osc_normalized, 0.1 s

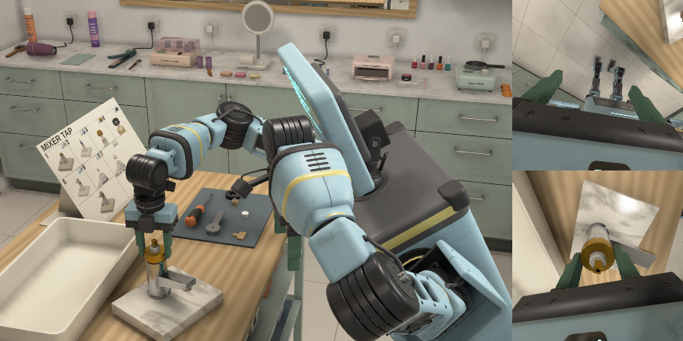R 571 -154 1013, 0 0 -100, -95 32 0, 51. L 324 168 1212, 0 0 -100, 0 -100 0, 110. Base. Camera 516 1082 1825, -13 -89 -45, -99 16 -1

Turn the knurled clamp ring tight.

[0.000, 0.000, 0.000, 0.000, 0.000, 0.000, 0.25, 0.000, 0.000, 0.000, 0.000, 0.000, 0.000, -1.00, 0.000, 0.000, 0.000]
